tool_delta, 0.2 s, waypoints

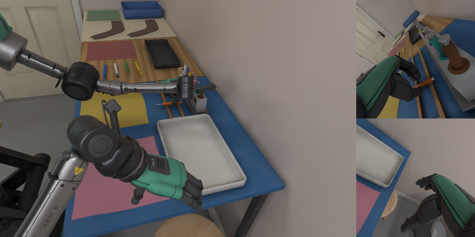R -6 419 253, 0 100 0, 98 0 17, 96, tips 15 -12 123, 21 106 124, 4 106 125, -13 107 122, -28 104 102. L 5 532 750, -14 95 28, 24 30 -92, 19, tips 15 -30 125, 24 -64 126, 7 -64 125, -10 -40 66, -21 -39 59. Base. Camera 1349, 3 64 76, 100 -5 0

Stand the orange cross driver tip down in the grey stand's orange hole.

R500500500500500500500t500500500 L504504514500500499501t500500500i500501500m500500501r500500499l500499499 B500501500
